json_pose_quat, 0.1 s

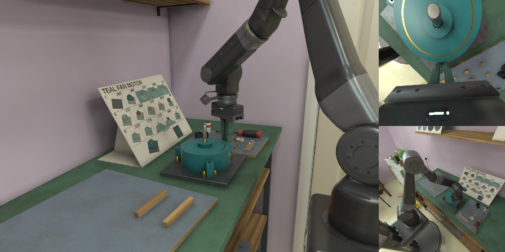R 447 -254 85, 0 0 -100, 86 -52 0, 10. Base. Camera 187 648 403, 39 -88 -28, -92 -40 -3
{"arm": {"position": [0.447, -0.254, 0.085], "rotation": [0.001, 0.870, 0.492, 0.000], "gripper": 0.010}, "base": [0.000, 0.000, 0.000]}

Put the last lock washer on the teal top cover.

{"arm": {"position": [0.446, -0.254, 0.075], "rotation": [0.003, 0.870, 0.492, 0.002], "gripper": 0.000}}
